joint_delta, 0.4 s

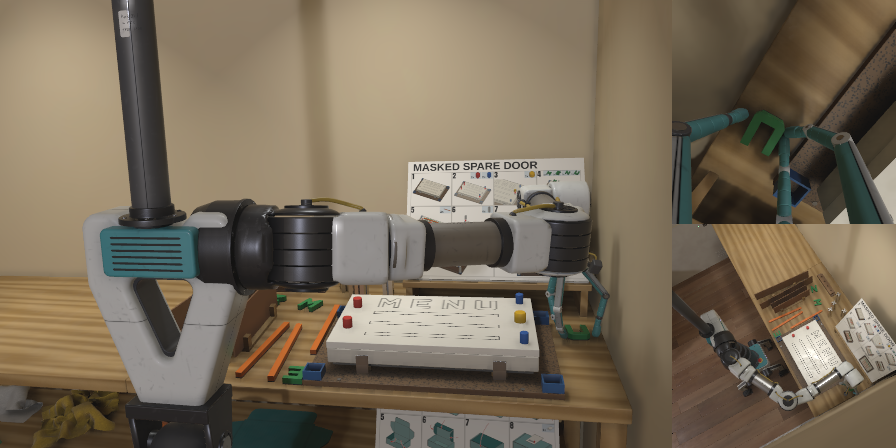R joints 80 67 -78 73 85 -87 -89, 580 -612 12, 0 0 -100, -8 100 0, 37, tips 0 -61 199, 6 3 200, -6 4 200. Torso joints 314. Base. Camera -780 -455 609, 94 23 -25, 22 -97 -6

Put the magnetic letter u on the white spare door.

R500500500499500500499478t500511500i496498500m504497500 B500500500
